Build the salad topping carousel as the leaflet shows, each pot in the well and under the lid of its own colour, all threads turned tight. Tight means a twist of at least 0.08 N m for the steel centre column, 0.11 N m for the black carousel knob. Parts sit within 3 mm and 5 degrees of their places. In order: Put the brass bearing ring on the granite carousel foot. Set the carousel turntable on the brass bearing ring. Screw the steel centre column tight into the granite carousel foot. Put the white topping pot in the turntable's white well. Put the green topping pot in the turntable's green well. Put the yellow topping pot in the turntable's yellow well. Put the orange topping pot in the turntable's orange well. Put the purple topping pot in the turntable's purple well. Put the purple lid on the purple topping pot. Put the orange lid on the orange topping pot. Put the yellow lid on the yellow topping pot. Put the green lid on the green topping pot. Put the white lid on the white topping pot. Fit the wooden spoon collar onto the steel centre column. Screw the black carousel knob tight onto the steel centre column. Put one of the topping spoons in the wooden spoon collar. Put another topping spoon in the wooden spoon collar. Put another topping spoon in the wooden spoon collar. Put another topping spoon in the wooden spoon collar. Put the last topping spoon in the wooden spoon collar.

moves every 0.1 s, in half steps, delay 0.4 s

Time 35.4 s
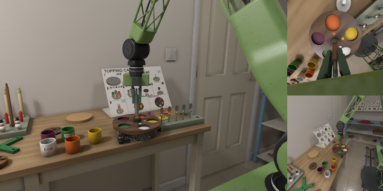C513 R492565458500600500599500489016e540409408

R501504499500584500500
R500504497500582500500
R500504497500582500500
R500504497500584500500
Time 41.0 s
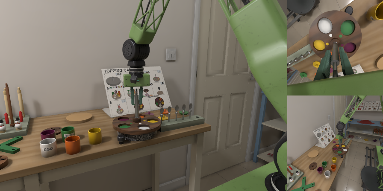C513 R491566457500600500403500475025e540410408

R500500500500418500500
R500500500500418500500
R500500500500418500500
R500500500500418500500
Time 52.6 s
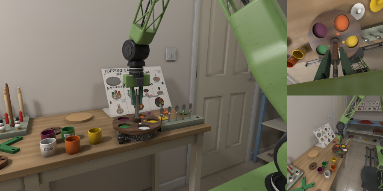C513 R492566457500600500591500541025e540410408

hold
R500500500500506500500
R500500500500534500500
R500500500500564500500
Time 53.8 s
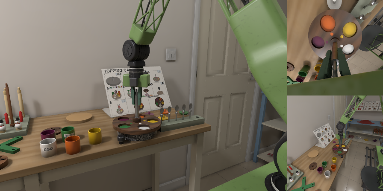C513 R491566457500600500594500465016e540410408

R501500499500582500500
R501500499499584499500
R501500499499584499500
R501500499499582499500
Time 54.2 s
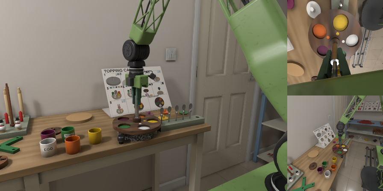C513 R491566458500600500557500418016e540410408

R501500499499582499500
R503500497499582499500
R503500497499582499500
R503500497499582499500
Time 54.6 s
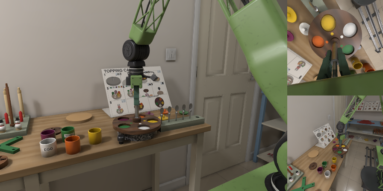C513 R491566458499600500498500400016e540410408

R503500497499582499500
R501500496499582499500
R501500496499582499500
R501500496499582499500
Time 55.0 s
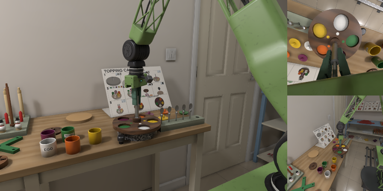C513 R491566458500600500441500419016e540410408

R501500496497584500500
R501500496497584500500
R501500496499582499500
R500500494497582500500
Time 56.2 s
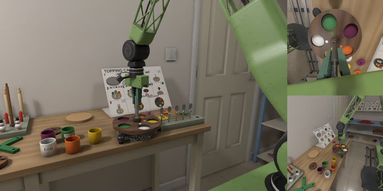C513 R492566458500600500438500578016e540410408

R497500497499582501500
R497500497499582501500
R499500499499562501500
R499500499500528500500
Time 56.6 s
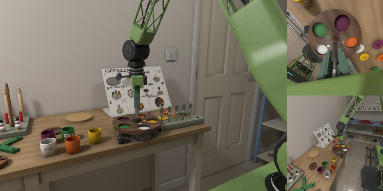C513 R492566458500600500494500600016e539410408

hold
R499500499499500501500
hold
hold
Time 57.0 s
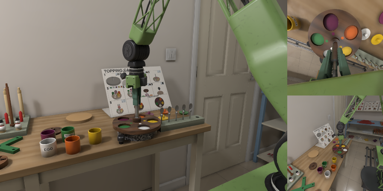C513 R492566458500600500543500591016e540410408

R499500499500500500510
R499500499500500500508
hold
hold
hold
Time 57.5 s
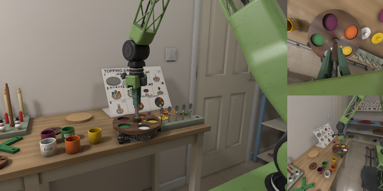C513 R492566458500600500543500590016e540410408

R500500500499478501500
R500500500499446501500
R500500500500424500500
R500500500500418500500
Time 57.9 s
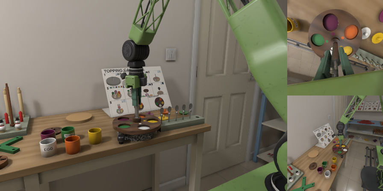C513 R492566457500600500543500590025e539410408

R500500500500418500500
R499500501500418500500
R499498499500418500500
R500500500500418500500
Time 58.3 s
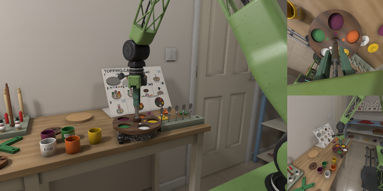C513 R492566457500600500511500599025e540410408

R500500500500418500500
R500500500499418501500
R500500500499418501500
R500500500500418500500
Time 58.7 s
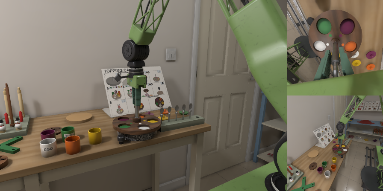C513 R491566457500600500452500588025e539410408

R500500500500418500500
R500500500500418500500
R500500500500418500500
R500500500500416500500
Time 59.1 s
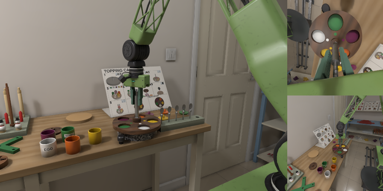C513 R492566457500600499410500544025e540410408

R500500500500416500500
R500500500500418500500
R500500500500418500500
R500500500499418501500
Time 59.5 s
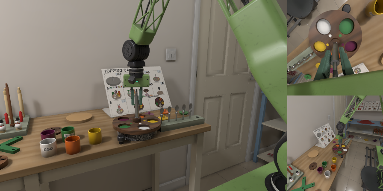C513 R491566457500600500401500484025e539410408

R500500500499418501500
R500500500500418500500
R500500500501418501500
R500500500500418500500
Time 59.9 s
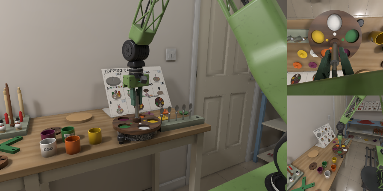C513 R492566457500600500429500430025e539410408

R500500500500418500500
R500500500500418500500
R500500500500418500500
R500500500500418500500
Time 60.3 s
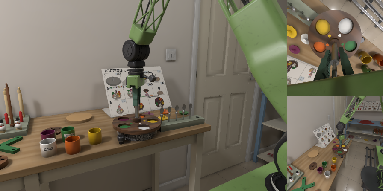C513 R491566457500600500482500402025e540410408

R500500500500418500500
R500500500500418500500
R500500500500418500500
R500500500501418501500
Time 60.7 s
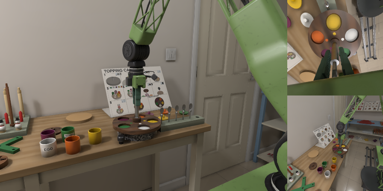C513 R492566457500600500542500409025e540410408

R500500500501418501500
R500500500500418500500
R500500500500418500500
R500500500500418500500
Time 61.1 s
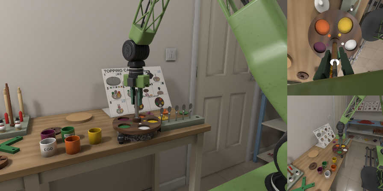C513 R492566457500600500586500450025e539410408

R500500500500428500500
R500500500500458500500
R500500500500486500500
hold
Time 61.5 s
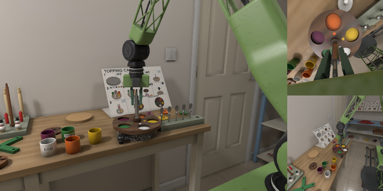C513 R491566457500600500600500508025e540410408

R500500500500500500475
hold
hold
hold
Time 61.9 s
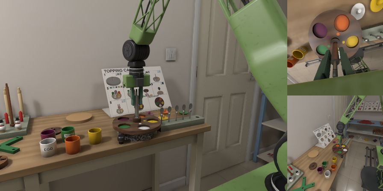C513 R492566457500600500591500541025e540410408

hold
hold
R500500500500510500500
R500500500500542500500
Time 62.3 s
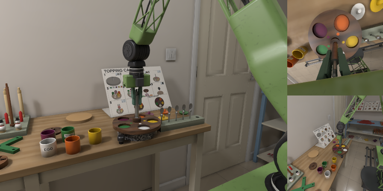C513 R492566457500600500591500541017e540410408

R500500500500570500500
R500500500500580500500
R500500500500582500500
R500500500500582500500
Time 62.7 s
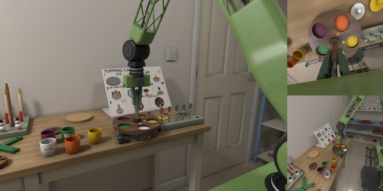C513 R492566457500600500592500539016e540410408

R500500500500582500500
R500500500500582500500
R500500500500582500500
R500500500500582500500
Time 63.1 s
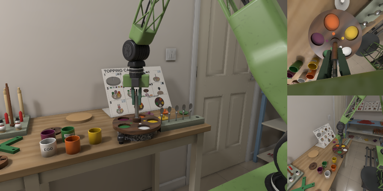C513 R491566457500600500599500484016e540410408

R503500500500582500500
R503500500500584500500
R501500499500584500500
R501500499500582500500
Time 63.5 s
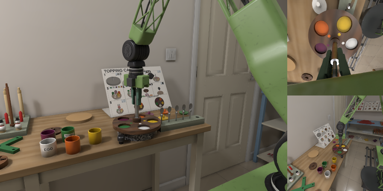C513 R491566457500600500572500431016e539410408

R501500499500582500500
R503500497500582500500
R503500497500582500500
R503500497500582500500
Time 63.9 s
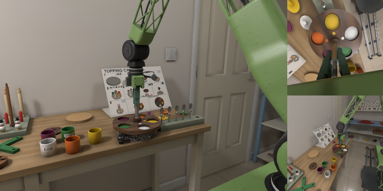C513 R491566458500600500518500402016e539410408

R503500497500582500500
R503500497500582500500
R503500497500582500500
R501500496500582500500
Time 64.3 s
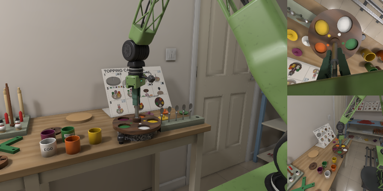C513 R491566458500600500459500409016e539410408

R501500496500584500500
R501500496500584500500
R501500496500582500500
R501500496500582500500
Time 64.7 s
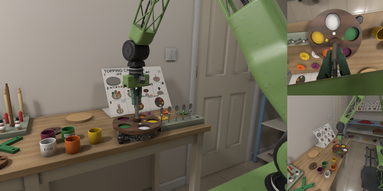C513 R491566458500600500414500449016e539410408

R500500494500582500500
R498500496500582500500
R498500496500582500500
R498500496500582500500
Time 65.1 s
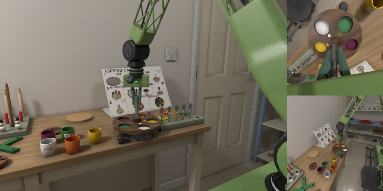C513 R492566458500600500400500508016e539410408

R498500496500582500500
R498500496500582500500
R497500497500582500500
R497500497500582500500
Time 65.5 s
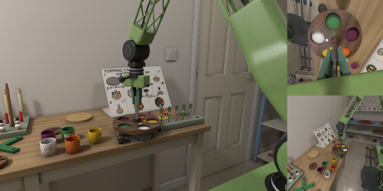C513 R492566458500600500423500564016e540410408

R497500497500582500500
R497500497500582500500
R497500497500580500500
R499500499500556500500
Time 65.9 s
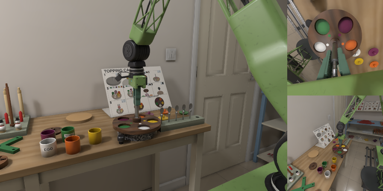C513 R492566458500600500474500597016e540410408

hold
R497500500500504500500
hold
R497500500500500500510
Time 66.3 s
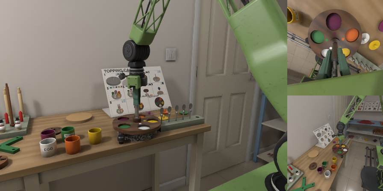C513 R492566458500600500534500594016e540410408

R499500499500498500508
R499500499
hold
R500500500500498500500
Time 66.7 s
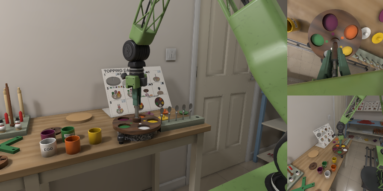C513 R492566458500600500544500590016e539410408

R500500500500472500500
R500500500500440500500
R500500500500422500500
R500500500500418500500
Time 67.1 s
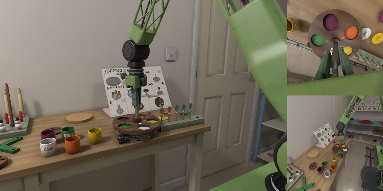C513 R491566457500600500543500590025e539410408

R500500500500418500500
R500500500500418500500
R500500500500418500500
R500500500500418500500
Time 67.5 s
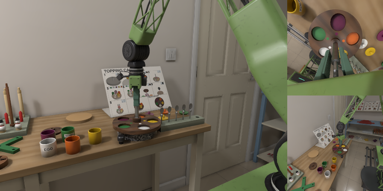C513 R492566457500600500500500600025e539410408

R500500500500418500500
R500500500500418500500
R500500500500418500500
R500500500500418500500
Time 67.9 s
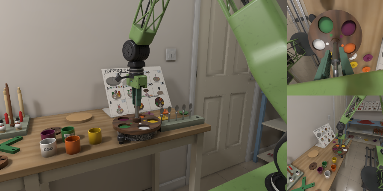C513 R492566457500600500443500582025e539410408

R500500500500418500500
R500500500500418500500
R500500500500418500500
R500500500500418500500
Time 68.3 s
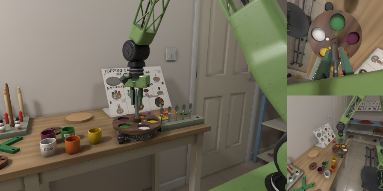C513 R491566457500600500406500534025e539410408

R500500500500418500500
R500500500500416500500
R500500500500416500500
R500500500500418500500
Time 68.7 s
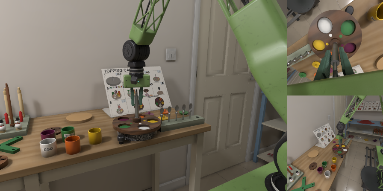C513 R491566457500600500403500474025e539410408

R500500500500418500500
R500500500500418500500
R500500500500418500500
R500500500500418500500
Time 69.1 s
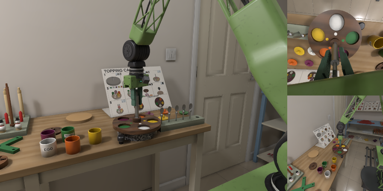C513 R491566457500600500437500423025e540410408

R500500500500418500500
R500500500500418500500
R500500500500418500500
R500500500500418500500
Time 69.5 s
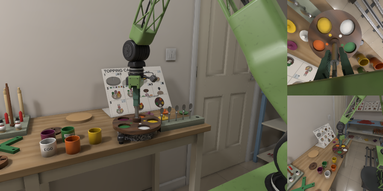C513 R491566457500600500492500400025e540410408

R500500500500418500500
R500500500501418501500
R500500500501418501500
R500500500500418500500
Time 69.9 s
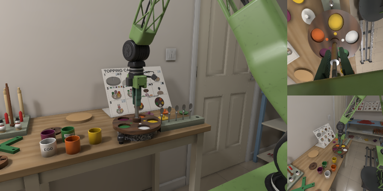C513 R492566457500600499551500414025e539410408

R500500500500418500500
R500500500500418500500
R500498500500418500500
R500500500500418500500
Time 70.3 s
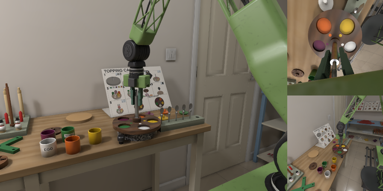C513 R492566457500600500591500459025e540410408

R500500500500432500500
R500500500500464500500
hold
hold
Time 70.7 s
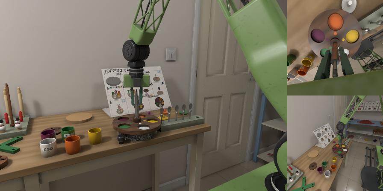C513 R491566457500600500598500519025e539410408

R500500500500502500475
hold
hold
hold
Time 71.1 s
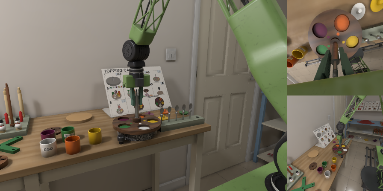C513 R492566457500600500591500542025e539410408

hold
hold
R500500500500514500500
R500500500500546500500
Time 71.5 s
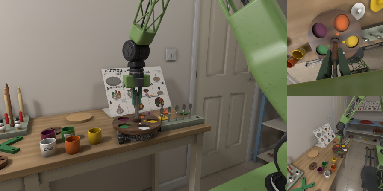C513 R492566457500600500591500541017e539410408

R500500500500572500500
R500500500500580500500
R500500500500580500500
R500500500500580500500
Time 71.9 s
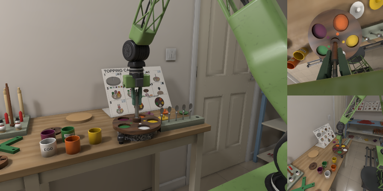C513 R492566457500600500594500533017e539410408

R500500500500580500500
R500500500500580500500
R500500500500582500500
R500500500500582500500
